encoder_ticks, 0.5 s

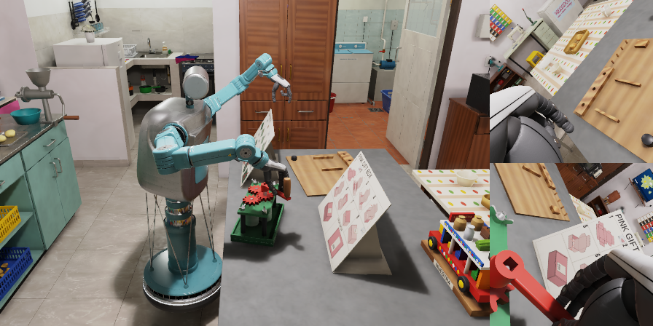R joints 126 72 -103 82 110 -61 -38, 583 -441 189, 21 -11 -97, 74 67 8, 12, tips 15 31 124, 25 57 125, 7 58 125. L joints 130 66 -76 105 88 -96 39, 492 335 314, 0 -1 -100, -100 0 0, 42, tips 15 -8 124, 15 -86 126, 6 -44 74. Torso joints 230. Base. Camera 731 -1680 854, -20 89 -41, 98 21 -1
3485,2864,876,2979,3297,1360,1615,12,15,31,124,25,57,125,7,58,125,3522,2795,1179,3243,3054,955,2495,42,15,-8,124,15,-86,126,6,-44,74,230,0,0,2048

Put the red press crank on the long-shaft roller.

3464,2859,878,2957,3321,1359,1608,0,21,65,109,20,40,117,5,42,117,3522,2795,1179,3244,3055,955,2495,41,15,-8,124,15,-86,125,6,-44,74,230,0,0,2048
